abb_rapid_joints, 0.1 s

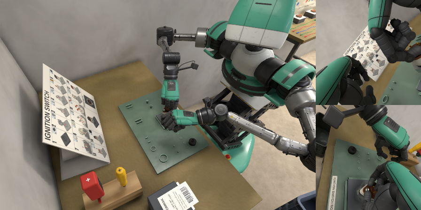R joints 102 44 -74 112 86 -68 8, 504 -24 95, -1 -3 -100, 49 87 -3, 4, tips 17 33 106, 18 60 108, 7 43 71, -10 42 62, -22 40 57. L joints 98 59 -85 125 20 -43 57, 599 72 109, 60 -14 -79, -63 53 -57, 3, tips 18 -34 107, 18 -60 108, 6 -43 74, -10 -40 66, -21 -39 60. Torso joints 129. Base. Camera 851 440 745, -34 -58 -74, -87 50 0
T_ROB_R: MoveAbsJ [101.9,43.8,-74.3,112.4,86.4,-68.0,8.2], vmax, fine, tool0;
T_ROB_R: g_MoveTo 3.9;
T_ROB_R: Set_thumb [17.2,32.8,106.3];
T_ROB_R: Set_index [18.1,60.2,107.7];
T_ROB_R: Set_middle [6.7,43.3,71.1];
T_ROB_R: Set_ring [-9.7,41.6,62.1];
T_ROB_R: Set_little [-21.7,39.9,56.6];
T_ROB_L: MoveAbsJ [98.1,58.8,-85.5,125.4,20.4,-42.9,56.8], vmax, fine, tool0;
T_ROB_L: g_MoveTo 2.7;
T_ROB_L: Set_thumb [17.8,-33.7,106.9];
T_ROB_L: Set_index [18.4,-59.5,108.2];
T_ROB_L: Set_middle [6.1,-43.2,74.4];
T_ROB_L: Set_ring [-9.7,-40.1,66.2];
T_ROB_L: Set_little [-21.3,-39.1,59.7];
Set_torso [128.9];
Set_base [0.0,0.0,0.0];

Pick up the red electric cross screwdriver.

T_ROB_R: g_MoveTo 3.6;
T_ROB_R: Set_thumb [17.2,33.7,106.3];
T_ROB_R: Set_index [17.8,60.2,107.6];
T_ROB_R: Set_middle [6.7,43.3,74.3];
T_ROB_R: Set_ring [-9.7,41.6,64.7];
T_ROB_R: Set_little [-21.8,39.9,59.0];
T_ROB_L: g_MoveTo 3.0;
T_ROB_L: Set_thumb [17.8,-33.3,106.5];
T_ROB_L: Set_index [18.3,-59.3,108.3];
T_ROB_L: Set_middle [5.6,-43.4,74.2];
T_ROB_L: Set_ring [-10.5,-40.1,65.7];
T_ROB_L: Set_little [-21.5,-39.1,58.9];
